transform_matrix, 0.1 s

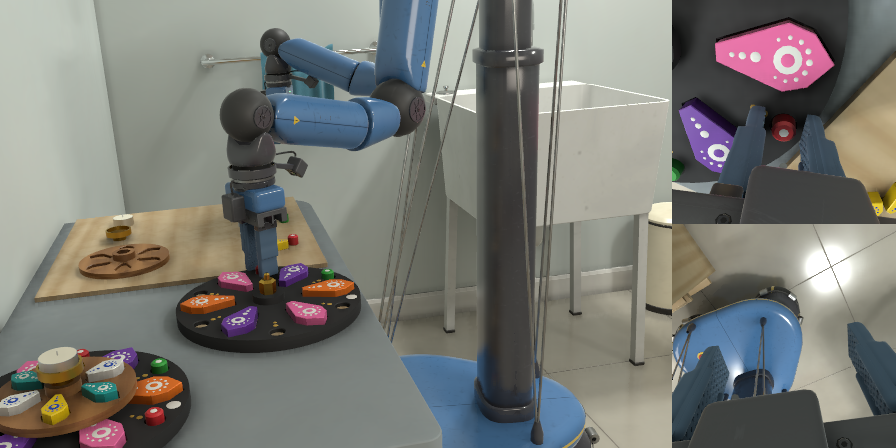R 362 -318 879, 0 0 -100, -17 -99 0, 94. L 370 483 831, 0 0 -100, 56 -83 0, 30. Base. Camera 267 1516 1207, -1 -95 -30, -100 3 -6
right matrix: 0.986 -0.169 -0.002 0.362 -0.169 -0.986 -0.001 -0.318 -0.002 0.001 -1.000 0.879; gripper: 0.094
left matrix: 0.830 0.557 0.000 0.370 0.557 -0.830 -0.005 0.483 -0.003 0.004 -1.000 0.831; gripper: 0.030
base: 0.000 0.000 0.000

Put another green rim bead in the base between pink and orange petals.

right matrix: 0.986 -0.169 -0.002 0.363 -0.169 -0.986 -0.001 -0.318 -0.002 0.001 -1.000 0.879
left matrix: 0.830 0.557 0.000 0.370 0.557 -0.830 -0.005 0.483 -0.003 0.004 -1.000 0.836
